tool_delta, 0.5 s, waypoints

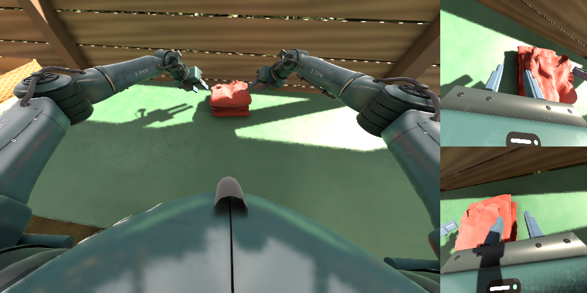R 164 356 624, -38 75 54, 92 36 16, 44. L -89 359 621, 42 75 51, 91 -36 -22, 44. Base. Head 3 52. Camera 437, 0 78 62, 100 0 0

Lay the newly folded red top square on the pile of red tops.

R504500483500500500500 L503499483
